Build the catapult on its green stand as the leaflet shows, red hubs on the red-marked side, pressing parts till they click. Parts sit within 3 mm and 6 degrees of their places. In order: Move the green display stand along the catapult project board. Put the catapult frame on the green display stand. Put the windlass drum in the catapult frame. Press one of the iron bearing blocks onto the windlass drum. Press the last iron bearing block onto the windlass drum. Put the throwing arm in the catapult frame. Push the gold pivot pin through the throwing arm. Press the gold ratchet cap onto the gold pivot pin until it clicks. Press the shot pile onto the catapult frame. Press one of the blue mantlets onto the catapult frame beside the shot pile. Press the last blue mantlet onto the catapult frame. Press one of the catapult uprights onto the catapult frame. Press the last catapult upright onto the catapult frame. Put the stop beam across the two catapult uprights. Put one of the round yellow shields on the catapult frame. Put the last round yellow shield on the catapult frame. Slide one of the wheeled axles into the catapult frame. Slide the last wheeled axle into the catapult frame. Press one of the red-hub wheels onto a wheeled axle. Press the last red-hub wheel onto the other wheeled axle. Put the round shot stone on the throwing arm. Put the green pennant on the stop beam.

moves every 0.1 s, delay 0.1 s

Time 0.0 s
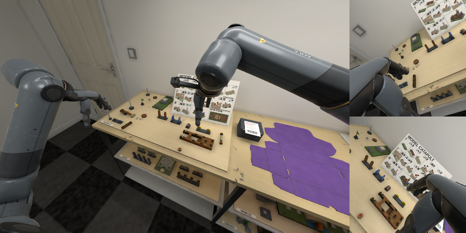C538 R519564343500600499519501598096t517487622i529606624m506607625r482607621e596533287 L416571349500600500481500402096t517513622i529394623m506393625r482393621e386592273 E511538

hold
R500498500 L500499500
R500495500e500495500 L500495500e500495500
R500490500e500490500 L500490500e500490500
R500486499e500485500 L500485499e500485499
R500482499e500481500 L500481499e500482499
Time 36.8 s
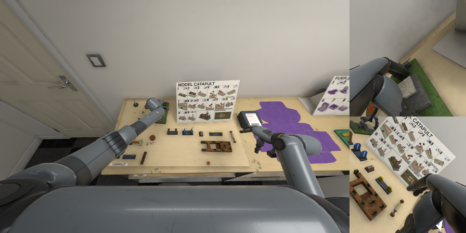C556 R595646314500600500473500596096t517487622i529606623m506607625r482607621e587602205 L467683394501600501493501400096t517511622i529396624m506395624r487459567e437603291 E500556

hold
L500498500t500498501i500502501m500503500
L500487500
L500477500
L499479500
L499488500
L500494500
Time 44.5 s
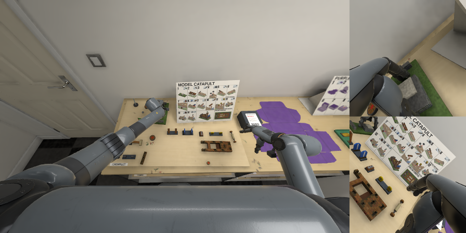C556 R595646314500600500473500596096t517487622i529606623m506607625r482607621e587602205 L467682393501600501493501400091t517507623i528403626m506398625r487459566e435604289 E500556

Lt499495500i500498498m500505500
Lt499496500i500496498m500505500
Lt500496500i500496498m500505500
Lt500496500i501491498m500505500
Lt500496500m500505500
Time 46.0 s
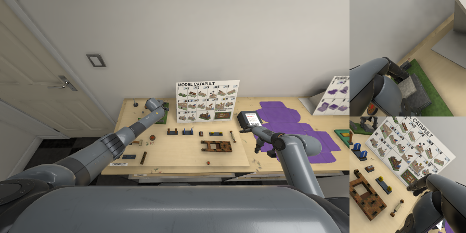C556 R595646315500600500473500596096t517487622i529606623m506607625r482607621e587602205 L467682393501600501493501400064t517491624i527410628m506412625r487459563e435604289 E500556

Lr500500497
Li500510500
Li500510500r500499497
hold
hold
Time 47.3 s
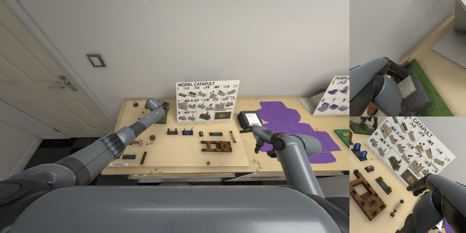C556 R595646314500600500473500596096t517487622i529606623m506607625r482607621e587602205 L467682393500600501493501400063t517490624i527411627m506411625r486458556e436604289 E500556

L500496499
L500494500
L500492501
L500490500
L501489499
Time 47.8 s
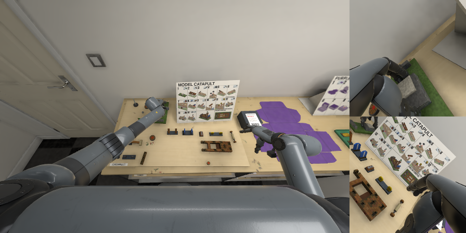C556 R595646314500600500473500596096t517487622i529606623m506607625r482607621e587602205 L467681393500600501493501400063t517490624i527411627m506411625r486458556e435604288 E500556

L500491499
hold
hold
hold
hold
L501491500
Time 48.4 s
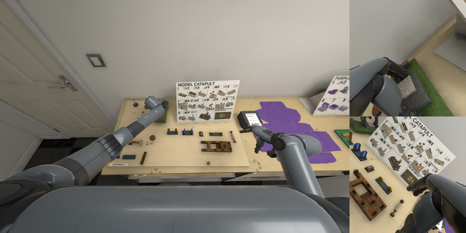C556 R595646314500600500473500596096t517487622i529606623m506607625r482607621e587602205 L467678393501600501493501400063t517490624i527411627m506411625r486458556e433604288 E500556

L501482500
L500473500
L499468497500502500500
L499465486500506500500e473501491
L500469472499510500500e466503484
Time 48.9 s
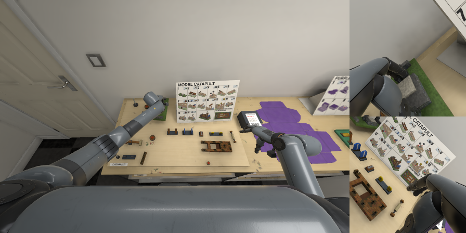C556 R595646314500600500473500596096t517487622i529606623m506607625r482607621e587602205 L467668393500600502492502400063t517490624i527411627m506411625r486458556e428605287 E500556

L500481460499514501500e465504476
L500491453499516501500e467504472
L500497450499516500500e468502470
L501499450499516500500e469499471
L500499451499516500500e470496473
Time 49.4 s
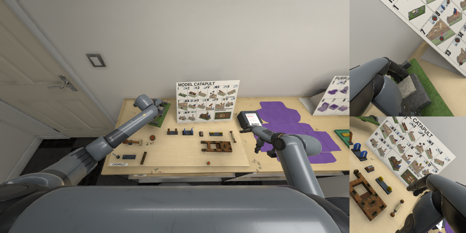C556 R596646314500600500473500596096t517487622i529606623m506607625r482607621e587602205 L468660372500600501468501405063t517490624i527411627m506411625r486458556e410607273 E500556

L500499451499516501500e471493474
L500499450499517501500
L501499450499517500500t501463492i500511501
L506499451499517500500
L511499452499517501500
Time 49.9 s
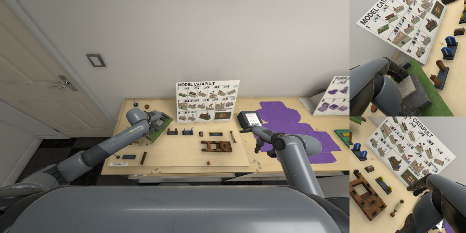C556 R596646314500600500473500596096t517487622i529606623m506607625r482607621e587602205 L468660345498600501440500420063t517490624i527411627m506411625r486458556e395603258 E500556

L519499456500517501500
L527501459499517501500
L531506464499516501500
L530514469500514500500
L520524481500509500500
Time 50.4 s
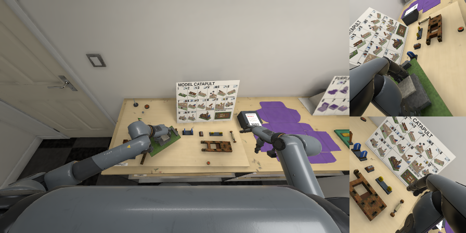C556 R596646314500600500473500596096t517487622i529606623m506607625r482607621e587602205 L479661322496600501418498443063t516490624i527411627m506411625r486458556e391601254 E500556

L508531491499504500500
L501529498
L500523500
L500517499
L501511499
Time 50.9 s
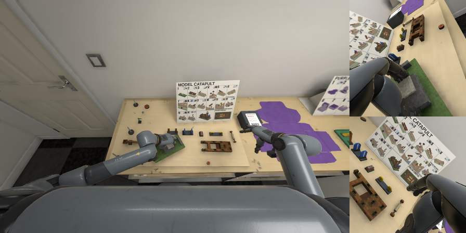C556 R596646314500600500473500596096t517487622i529606623m506607625r482607621e587602205 L485676317496600501413497450063t516490624i527411627m506411625r486458556e397605253 E500556

L500505499
hold
hold
hold
L500501500500500499500t503463491i500511500
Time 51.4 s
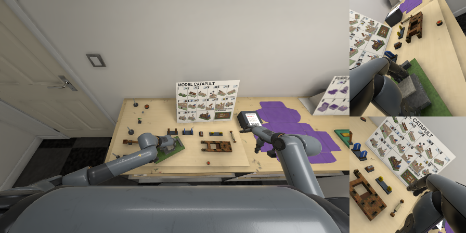C556 R595646314500600500473500596096t517487622i529606623m506607625r482607621e587602205 L485680316497600501413498450063t516490624i527411627m506411625r486458556e398606252 E500556

L500504500499499499500
L500505500
L500503500
L500501500
L500502500t502471495i500508500m500520496
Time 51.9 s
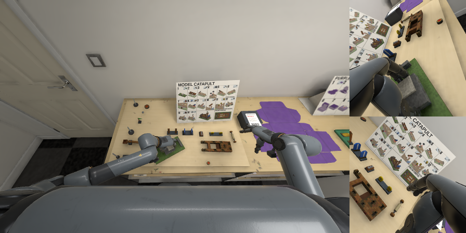C556 R595646314500600500473500596096t517487622i529606623m506607625r482607621e587602205 L485682317498600500414498449063t516490624i527411627m506411625r486458556e398607252 E500556

Lt501490499i500503500m500507499
L500500499500500500500t500501500i500499500m500499500
Lt500501500i500499501
Lt500501500i500498501m500498501
Lt500501500i500498500m500498500
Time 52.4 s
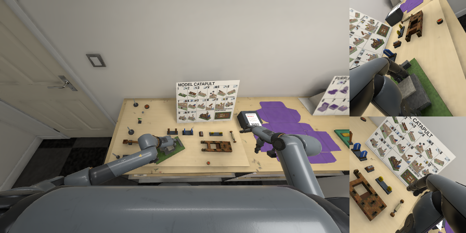C556 R595646314500600500473500596096t517487622i529606623m506607625r482607621e587602205 L485683317498600501414499449068t516493624i528409627m506410625r486458556e398607252 E500556

Lt500505500i501494499m500495500r500501502
Lt501511499i501490497m500494499r500501505
Lt501509500i501486496m500496500r500501505
Lt500504500m500499500r500501506
Li501493498m500501500r500501505
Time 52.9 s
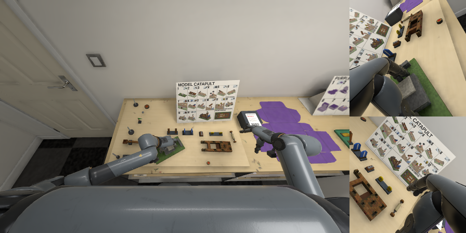C556 R595646314500600500473500596096t517487622i529606623m506607625r482607621e587602205 L485683317498600500414498449086t517503623i529398625m506403625r487459561e398607252 E500556

Lt500499500i500499500r500501505
Li500502501
Li500504501
Li500504501
Li500503500
Rr500499500 Li500503500
Rr502480501 Li500504500
Rr504448488 Li500504500
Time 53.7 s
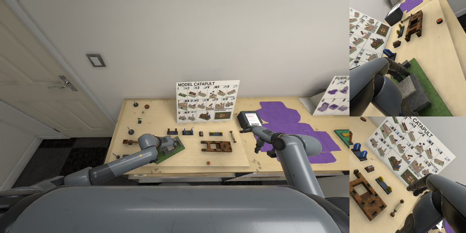C556 R595646314500600500473500596096t517487622i529606623m506607625r482607621e587602205 L485683317498600500414498449083t517502623i528401625m506404625r487460567e398607252 E500556

Rr505438458
Rr503458448
Rr500486461
Rr500499484
Rr500500495
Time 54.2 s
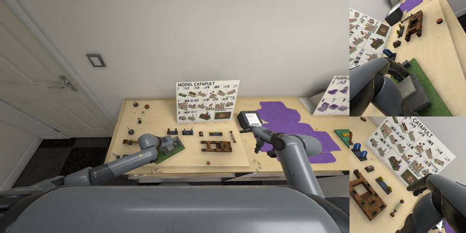C556 R595646314500600500473500596096t517487622i529606623m506607625r487540572e587602205 L485683317498600500414498449081t517502623i528405625m506404625r487460567e398607252 E500556

R499501500t500503501i500498501m500497500 L500498500
R493506502500502500500t500505501i500496501m500495500 L499490500
R487512505500504500500t500505501m500495500 L495481500500498500500
R479519507500506500500t500503501i499494501m500495500 L481477501500492500500
R473525509500508500500t500505500i499495500m500495500 L465478502500486500500
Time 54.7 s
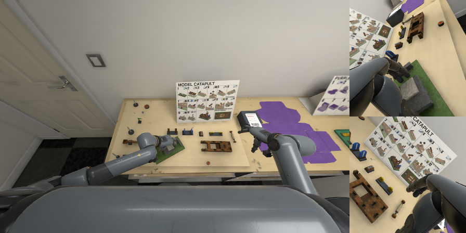C556 R592649315500600500476500597094t517492623i529602625m506603625r487540567e585604206 L484678317498600501414499448081t517502623i528405625m506404625r487460567e396606252 E500556

R468528510500510500500t500507501i500498500m500498500r500500499 L454481503500483500500
R465529511500510500500t500520502i500493502m500493501r500500497 L450483503500481500500
R466529511501509500500t500503500i500498500m500497500r500500499 L449484504500480500500
R469528511501509499500t500496499i500500499m500499500r500500501e476510507 L449485504500480500500
R475525509500507499500e491505506 L449485503500480500500
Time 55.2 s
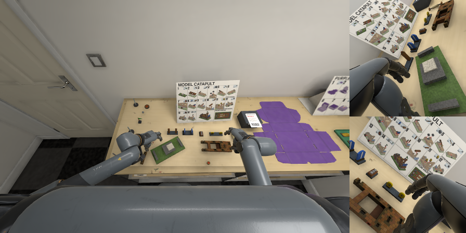C556 R576664321499600500493500600072t517506625i528594626m506595625r487540565e569613210 L460668318499600500435499424081t517502623i528405625m506404625r487460567e387597236 E500556

R482521506500505500500e497503505 L449485503500479500500
R489518503m500501500e496502503 L449485503500479500500
R495515501501502500500t500499500e495502502 L449485503500480500500
R498508500e497501501 L449485504500480501500
R499502500500500500500e499500500 L449485504500480501500
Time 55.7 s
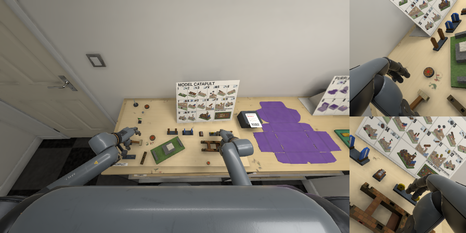C556 R567675324500600500502500600083t517497623i528597624m506597625r487540567e565615212 L432659319500600500469500405081t517502623i528405625m506404625r487460567e381587222 E500556

L449485503500479500500
R501500500 L449486503500479500500
L449485503500480501500
L450486503500480501500
L457488503500483500500
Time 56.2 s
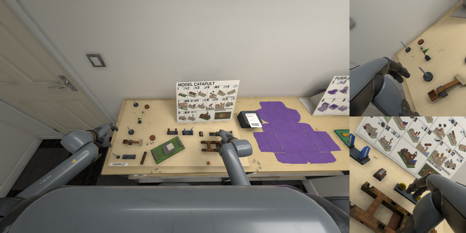C556 R567676324500600500502500600084t517497624i528597624m506597625r487540567e565615212 L404650321500600500507500400081t517502623i528405625m506404625r487460567e381581213 E500556

L465490502500486500500e499496496
L480494501500492501500
hold
hold
hold
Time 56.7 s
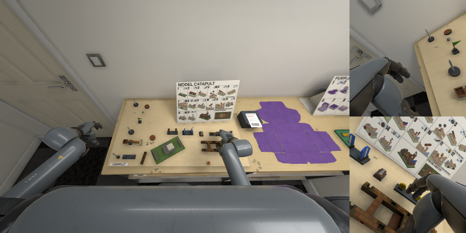C556 R567676324500600500502500600084t517497624i528597624m506597625r487540567e565615212 L390646322500600500527500404081t517502623i528405625m506404625r487460567e381579211 E500556

L500500500
hold
hold
L500501500
hold
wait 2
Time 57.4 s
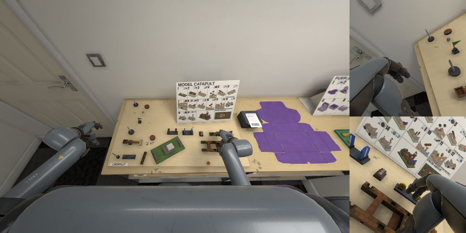C556 R567676324500600500502500600084t517497624i528597624m506597625r487540567e565615212 L390646322500600500527500404081t517502623i528405625m506404625r487460567e381580211 E500556

R500508496
R501516492500501501500e504497495
R501517493e510496496
R500515495e507498499
R500513498
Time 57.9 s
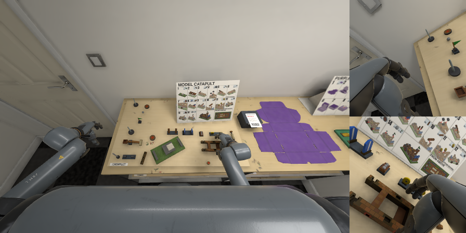C556 R567682321499600500503500600084t517497624i528597624m506597625r487540567e567614211 L390646322500600500527500404081t517502623i528405625m506404625r487460567e381580211 E500556

R500509500
R500505500
R500501500
hold
Rt500503500i500496500m500498500
R500500500t500505500i499493500m500495500
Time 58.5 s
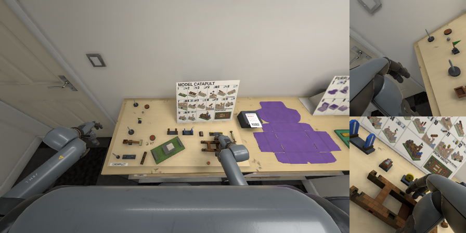C556 R567685321499600500503500600084t517497624i528597624m506597625r487540567e567614211 L390646322500600500527500404081t517502623i528405625m506404625r487460567e381580211 E500556

Rt500505500
Rt500505500i499493500m500495500
Rt500505500i499493500m500495500
Rt500505500i499494500m500495500
Rt500505500i500499500m500495500
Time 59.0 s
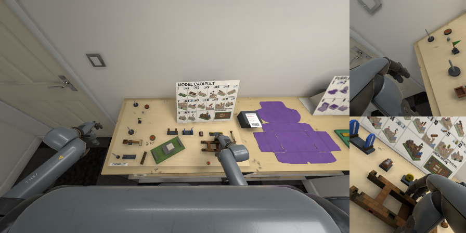C556 R567685321499600500503500600069t517504624i527587624m506590625r487540567e567614211 L390646322500600500527500404081t517502623i528405625m506404625r487460567e381580211 E500556

Rt500499500m500495500
Rt500499500m500499500
R500497500t500510500i499493500m500496499r500500499
R500494500t501522499i499489500m500492499r500500497
R500491500t501530497i499486499m500488498
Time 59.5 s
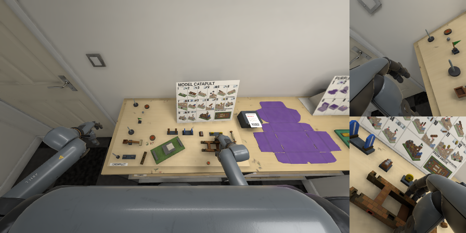C556 R567684321499600500503500600064t517505624i527585624m506586625r487540566e567614211 L390646322500600500527500404081t517502623i528405625m506404625r487460567e381580211 E500556

R500489500t502528497i499486499m500488498r500500497
R500492499t502528497i499484499m500486498r500500497
Rt503528497r500500497
Rr500500497
hold
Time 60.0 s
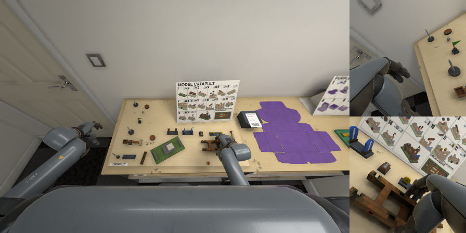C556 R567681321499600500503500600062t516506624i527585625m506585625r487540561e567613210 L390646322500600500527500404081t517502623i528405625m506404625r487460567e381580211 E500556

R500498501i499485499m500487498r500501497
R500489501500499500500
R499479500500497500500
R494476499500489500500r500501498
R488479499500481500500
R482487498500476499500
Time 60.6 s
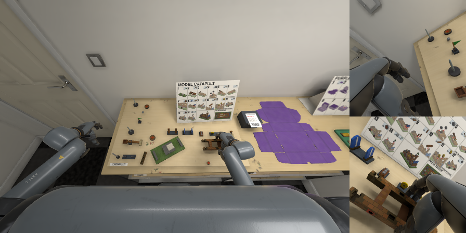C556 R566674321499600500495500600062t516506624i527585625m506585625r487542558e573612209 L390646322500600500527500404081t517502623i528405625m506404625r487460567e381580211 E500556

R479495498500473500500
R477499499500471500500
R477499499500471500500
R477499498500472500500
R477499498500472500500
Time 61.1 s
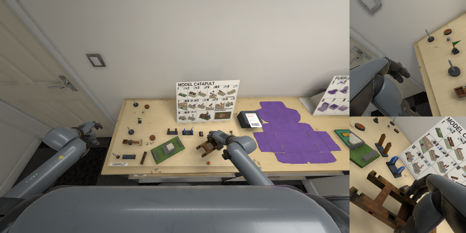C556 R555671320500600500447500585062t516506624i527585625m506585625r487542556e593604217 L390646322500600500527500404081t517502623i528405625m506404625r487460567e381580211 E500556

R477500498500471500500t504529497r500501500
R477500498500471500500e519490535
R477499499500472501500e512493535
R477499499500472501500e508495536
R477499498500471500500e504497536
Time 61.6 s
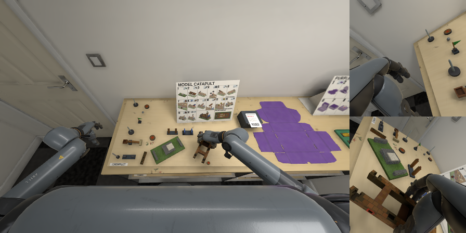C556 R542671318500600501411500546062t517506624i527585625m506585625r486543556e605598235 L390646322500600500527500404081t517502623i528405625m506404625r487460567e381580211 E500556

R477500498500471500500
R477499499500472500500
R477499498500472500500
R477499498500472500500
R476499498500472500500
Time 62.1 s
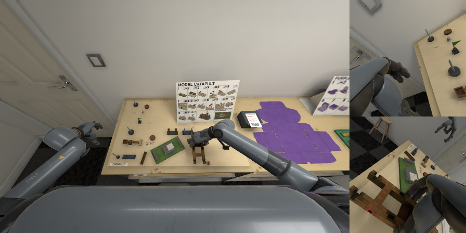C556 R530671317500600501400500493062t517506624i527585625m506585625r486543556e604598254 L390646322500600500527500404081t517502623i528405625m506404625r487460567e381580211 E500556

R476499498500472500500
R477499498500472500500
R477499498500472500500
R477499498500472500500
R477499498500472500500
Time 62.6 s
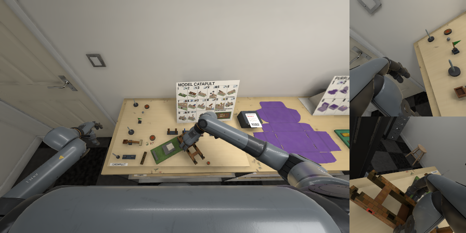C556 R517671316499600501418500442062t518506624i527585625m506585625r486543556e594600272 L390646322500600500527500404081t517502623i528405625m506404625r487460567e381580211 E500556

R477499498500472500500
R477499498500472500500
R477499498500472499500
R477499497500473499500
R477499497500473500500t501529497
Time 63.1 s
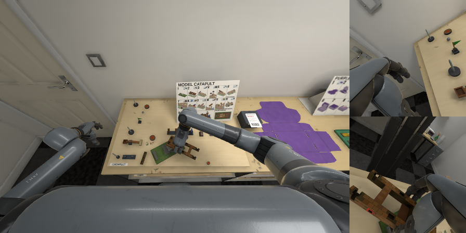C556 R504671315499600500460500408062t518506624i527585625m506585625r486543556e578600287 L390646322500600500527500404081t517502623i528405625m506404625r487460567e381580211 E500556

R477499498500472500500
R477499498500472500500
R477499498501472500500
R478499497501473500500
R480500497500476500500e468487513
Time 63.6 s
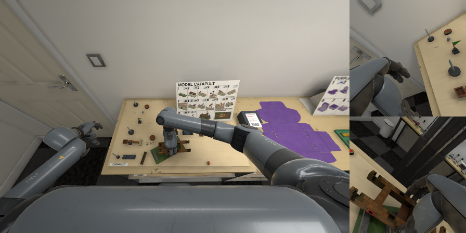C556 R492671313498600499513500401062t516507624i527585625m506585625r486543556e558598297 L390646322500600500527500404081t517502623i528405625m506404625r487460567e381580210 E500556

R483500498500479500500e472486512
R487501499500484500500e477491506
R490503499500488500500
R495507500500493500500t503528497
R498509499500497500500
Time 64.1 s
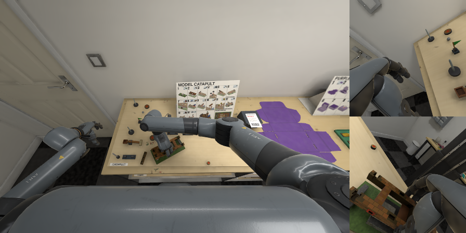C556 R483672313499600499547499412062t516507624i527585625m506585625r486543556e543593301 L390646322500600500527500404081t517502623i528405625m506404625r487460567e381580210 E500556

R500506500
R500501500
hold
hold
R501503502501501500500
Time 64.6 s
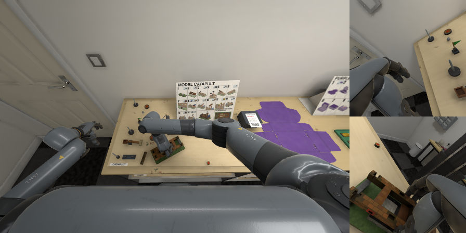C556 R483675313499600498550499413062t517506624i527585625m506585625r486543556e541593301 L390646322500600500527500404081t517502623i528405625m506404625r487460567e381580211 E500556

R501505504500502500500
R500503503
hold
hold
hold
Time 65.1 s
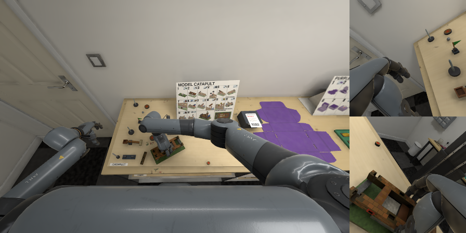C556 R483676314499600498548499412062t517506624i527585625m506585625r486543556e540593300 L390646322500600500527500404081t517502623i528405625m506404625r487460567e381580210 E500556

R501500500
R500501500t504529497
R500502500
R500503500
hold
hold
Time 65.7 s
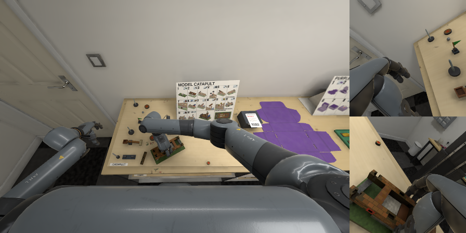C556 R483677314499600498548499412062t518506624i527585625m506585625r486543556e539593300 L390646322500600500527500404081t517502623i528405625m506404625r487460567e381580210 E500556

R501501500
R501503500
hold
Rt502529496
hold
